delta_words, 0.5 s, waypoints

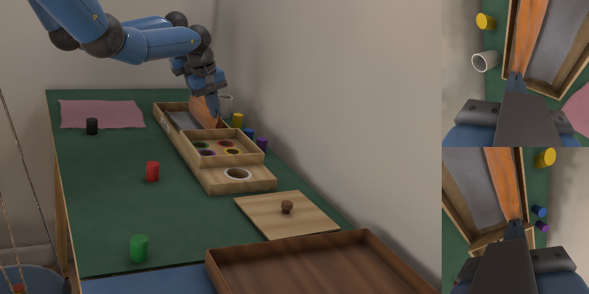R 34 475 1356, 32 94 12, 88 -34 34, 3. L -37 474 1543, 32 94 12, -88 34 -33, 3. Base. Camera 563, 4 39 92, 99 -11 0

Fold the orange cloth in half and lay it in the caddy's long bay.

R left 21 down 16 near 8 tipaway 0 open 3 L left 21 down 16 near 8 open 3 B500500500
